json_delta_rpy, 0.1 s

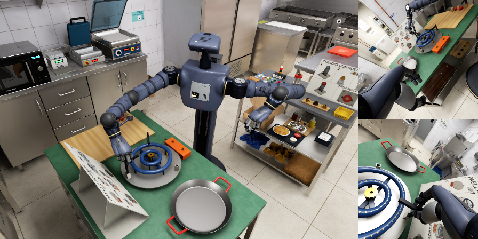R 705 -173 1002, -2 2 -100, 49 87 1, 5, tips 14 36 125, 23 56 125, 6 57 126, -10 43 56, -22 42 51. L 334 358 1099, 0 0 -100, -71 71 0, 36, tips 14 -21 124, 24 -72 125, 7 -72 125, -10 -40 65, -21 -39 59. Base. Camera 1340 340 1819, -75 -30 -59, -38 93 2

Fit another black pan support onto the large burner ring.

{"right": {"position": {"x": 0.2, "y": -0.1, "z": -2.6}, "grip": 0.00}}
